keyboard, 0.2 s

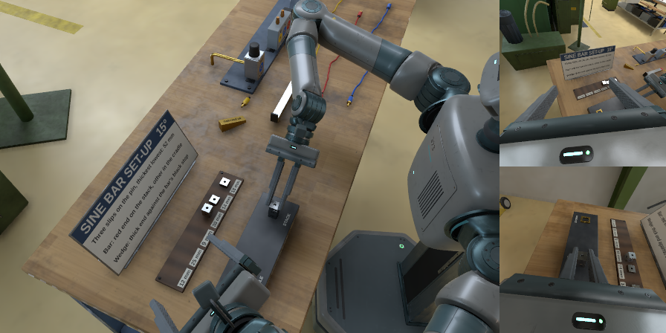R 65 873 512, -32 63 -71, -91 0 41, 23. L -104 631 234, -48 60 63, 65 -24 72, 128. Base. Camera 1834, 0 81 58, 100 0 0

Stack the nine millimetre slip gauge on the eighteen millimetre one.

R> z13
